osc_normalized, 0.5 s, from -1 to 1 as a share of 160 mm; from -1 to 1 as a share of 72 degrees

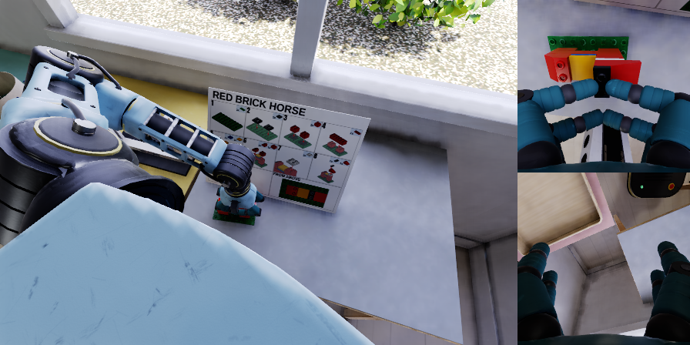R 258 -441 449, 0 0 -100, 0 100 0, 112, tips 19 -66 131, 19 66 131, -19 66 131, -19 -66 131. L 263 242 92, 0 2 -100, 51 -86 -1, 5, tips 19 9 108, 19 -13 108, -19 -7 108, -19 6 108. Base. Head 40 60. Camera 101 41 722, 38 32 -87, 64 -77 0

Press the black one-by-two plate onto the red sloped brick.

[0.004, 0.002, 0.000, 0.000, 0.000, 0.000, -1.00, 0.000, 0.000, 0.000, 0.000, 0.000, 0.000, 0.000, 0.000, 0.000, 0.000, 0.000, 0.000, 0.002, 0.004, 0.055, 0.000, 0.000, 0.000, 0.86, 0.000, 0.032, 0.008, 0.000, -0.051, 0.015, 0.000, -0.028, 0.013, 0.000, 0.029, 0.013, 0.000, 0.000, 0.000, 0.000, 0.000]
